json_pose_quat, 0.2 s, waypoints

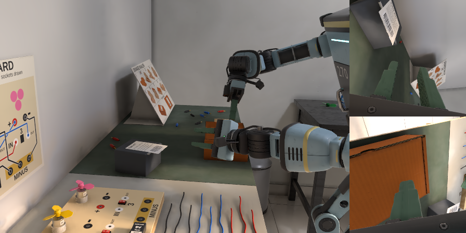R 492 28 915, 10 53 -84, -8 85 52, 0. L 605 239 901, 85 -51 -14, -12 -44 89, 32. Base. Camera 555 1207 1232, 12 -96 -26, -99 -13 1
{"right": {"position": [0.492, 0.028, 0.915], "rotation": [0.058, -0.027, 0.959, 0.274], "gripper": 0.000}, "left": {"position": [0.605, 0.239, 0.901], "rotation": [0.482, 0.725, 0.215, 0.443], "gripper": 0.032}, "base": [0.000, 0.000, 0.000]}

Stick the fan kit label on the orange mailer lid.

{"right": {"position": [0.493, 0.027, 0.918], "rotation": [0.055, -0.027, 0.960, 0.275]}, "left": {"position": [0.644, 0.252, 0.868], "rotation": [0.522, 0.610, 0.415, 0.429]}, "base": [0.000, 0.000, -0.001]}
